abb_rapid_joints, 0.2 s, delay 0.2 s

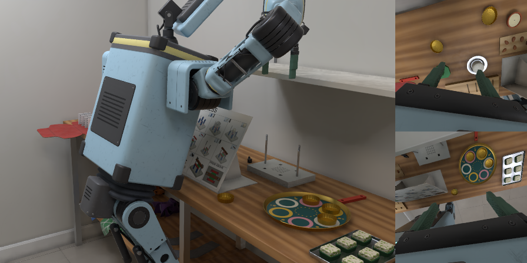R joints 16 121 40 121 -44 100 -133, 290 -320 441, 0 0 -100, 0 -100 0, 110. L joints 106 73 -80 100 91 -97 2, 453 448 215, -1 -1 -100, -43 -91 1, 71. Torso joints 467. Base. Camera -693 -1301 603, 55 80 -25, 83 -56 2
T_ROB_R: MoveAbsJ [16.4,121.3,39.9,121.0,-43.8,100.0,-132.5], vmax, fine, tool0;
T_ROB_R: g_MoveTo 110.0;
T_ROB_L: MoveAbsJ [106.0,72.7,-80.4,99.6,90.9,-97.2,1.8], vmax, fine, tool0;
T_ROB_L: g_MoveTo 71.0;
Set_torso [466.6];
Set_base [0.0,0.0,0.0];

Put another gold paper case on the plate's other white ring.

T_ROB_L: MoveAbsJ [97.1,70.7,-82.2,81.3,87.0,-86.1,-19.5], vmax, fine, tool0;
Set_base [0.0,-0.1,0.0];
